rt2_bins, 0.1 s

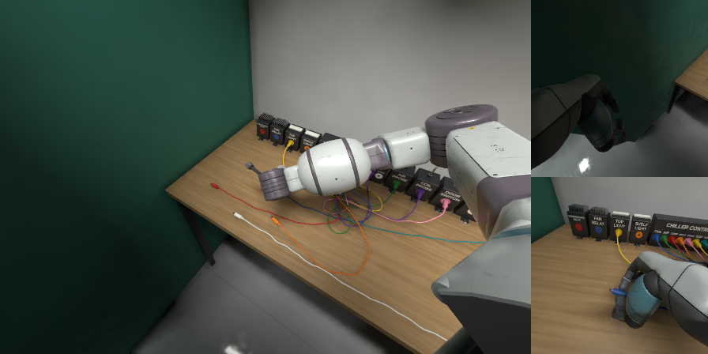R 676 -308 -1, 40 16 -90, 36 -93 -1, 4, tips 25 41 133, 27 76 135, 9 54 92. L 538 419 440, -14 -17 -98, -97 -20 17, 6, tips 24 -40 133, 26 -77 135, 9 -54 93. Base. Head -27 47. Camera 180 -36 655, 61 -31 -73, -45 -89 0

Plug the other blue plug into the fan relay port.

0 128 128 128 128 128 128 255 128 128 128 128 127 128 128 128 128 128 128 128 128 128 128 243 128 128 128 128 128 128 128 128 128 128 128 128 128 128
